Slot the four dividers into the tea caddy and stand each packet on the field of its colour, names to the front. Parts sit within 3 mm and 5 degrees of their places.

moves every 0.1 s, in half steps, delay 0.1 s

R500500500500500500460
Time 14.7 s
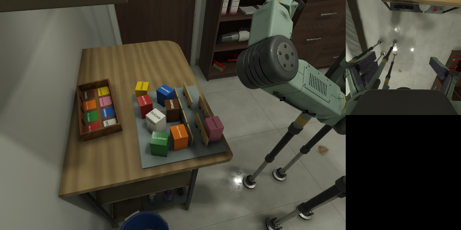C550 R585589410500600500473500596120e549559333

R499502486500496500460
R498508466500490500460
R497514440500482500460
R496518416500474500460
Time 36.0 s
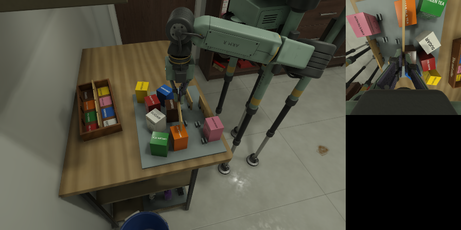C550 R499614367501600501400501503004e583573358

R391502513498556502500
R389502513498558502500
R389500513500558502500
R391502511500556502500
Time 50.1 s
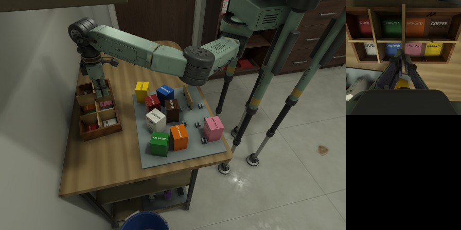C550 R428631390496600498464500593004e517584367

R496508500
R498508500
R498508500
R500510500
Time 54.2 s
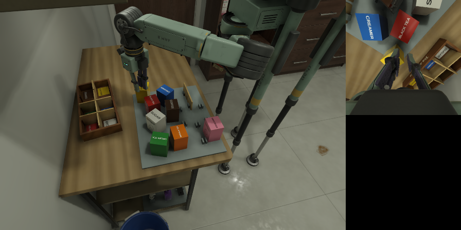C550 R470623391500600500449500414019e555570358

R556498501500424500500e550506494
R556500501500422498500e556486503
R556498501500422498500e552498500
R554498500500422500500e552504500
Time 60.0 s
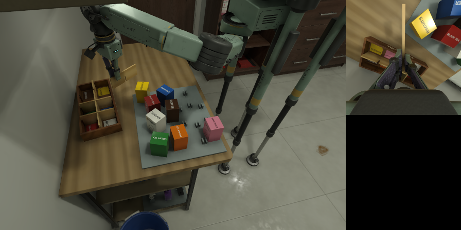C550 R441616398501600501572500431004e524572367

R388502507500536502500
R390508507500536504500
R396514507498534504500
R422528504498528502500
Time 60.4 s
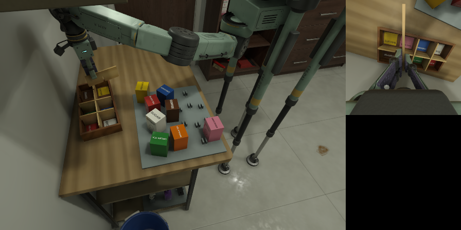C550 R414616400501600501548501412004e498576387

R452540502498522502500
R476536497
R500502500502500494500
hold
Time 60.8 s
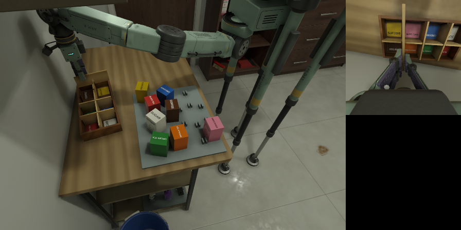C550 R408618400500600501541501409004e496578389

hold
R500500496498500498500
hold
R508500502
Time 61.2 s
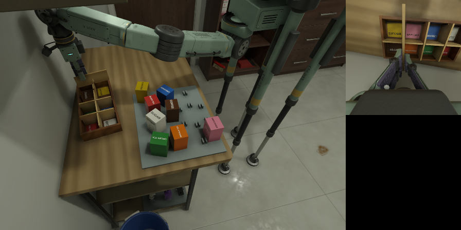C550 R408619401501600501541501409004e495578390

R526502509500502500500
R532504511500516500500
R522502507500542500500
R510502504502562498500
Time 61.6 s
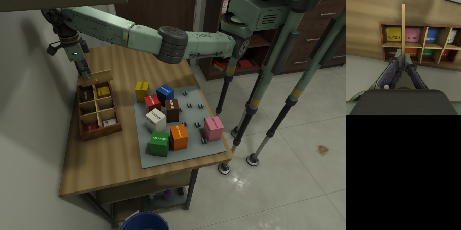C550 R412619403501600500536500407004e498577386

R506502504502568498500
R506502504500572500500
R508502502500574502500
R508500500500572500500
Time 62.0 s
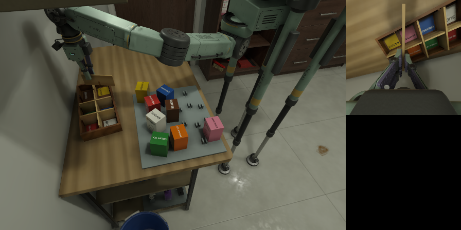C550 R414620404501600500479500402004e500579384

R506500502500572500500
R506502502500572500500
R508502502500572500500
R508500502500572500500
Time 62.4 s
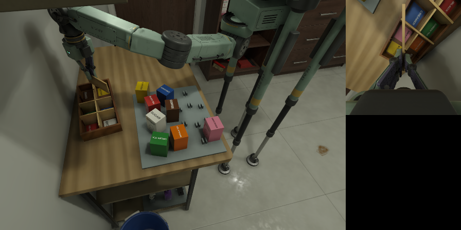C550 R415620404501600500436500423004e500580383

R506500502500572500500
R506502502500572500500
R506502502500574500500
R506502502500572500500
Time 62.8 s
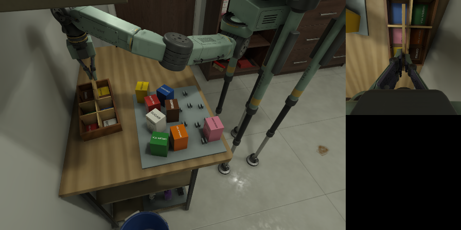C550 R417620405500600499403500475004e502581381

R506502504500572500500
R508502504500574500500
R508502502500574500500
R506502502502572500500e510490494
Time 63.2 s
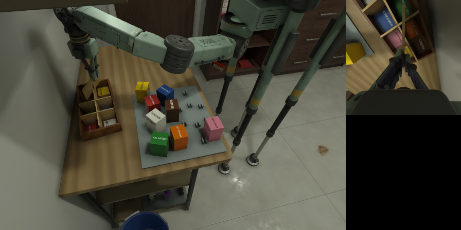C550 R418621405500600499403500523004e502582380

R506504502502572500500
R506502502500572500500
R506506502500570500500
R504506502500564500500
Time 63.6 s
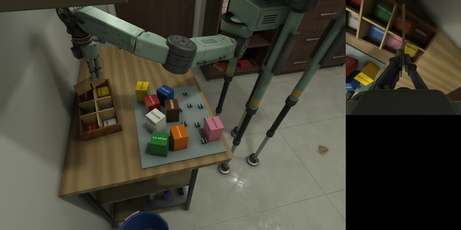C550 R420621406499600500430499571004e504581378

R502504500500554500500
R500506500500536500500
R500512500
R500514500
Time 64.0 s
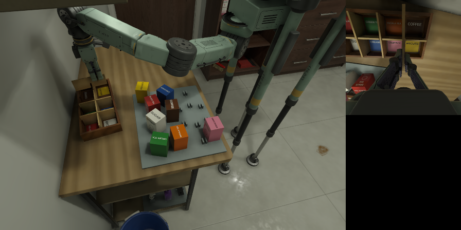C550 R420623406499600501464499593004e504584378

R500508500500500500500
hold
hold
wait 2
R500502502498500500500
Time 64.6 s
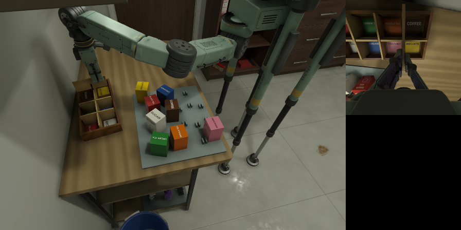C550 R420624406499600501464499593004e504584377

R502506502
R502508504498500502500
R500510502498500504500
R500510500498500504500
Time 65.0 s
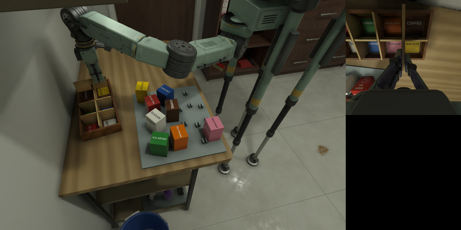C550 R420626407498600499464500593004e504585377

R502512500498500504500
R502512500498500504500
R502510502500500504500
R502510500500500504500
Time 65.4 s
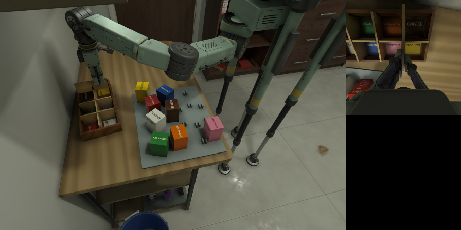C550 R421629407495600498464500593004e506586375

R502510500
R500510498
R502508500
R502506500500500496500
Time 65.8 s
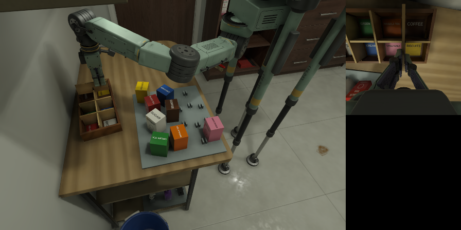C550 R421630407494600497464500593004e507586374

R498504500502500492500
R496504500504500490500
R496506498502500492500
R498508500
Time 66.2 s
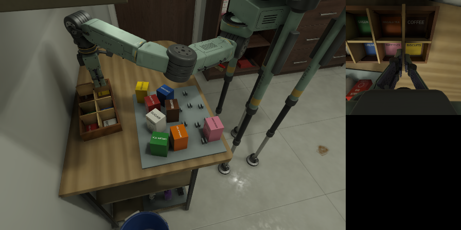C550 R421632407500600500464500593004e505587376

R500510500
R500510500
R500510500
R500510500
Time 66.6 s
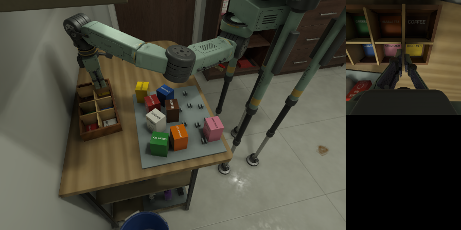C550 R421634407501600499464501593004e504588376

R500510500
R500512500
R500512500
R500512498
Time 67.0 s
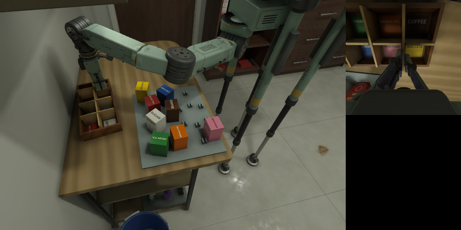C550 R421637407501600499464501593004e504590376

R500510498
R500510500
R500510502
R500508500
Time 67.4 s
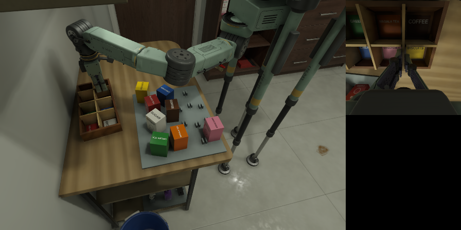C550 R421639406501600499464501593004e504591376

R500502500
hold
hold
R500502500500500500513
hold
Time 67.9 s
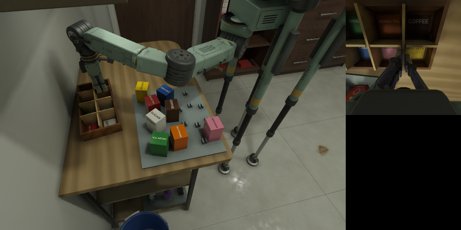C550 R421639406501600500464501593006e504591376

hold
hold
hold
hold
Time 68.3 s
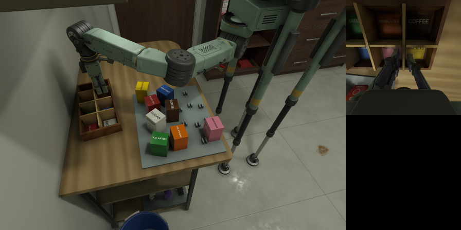C550 R421639406501600500464501593019e504591375

R500488500
R500468500
R508448498
R524432497
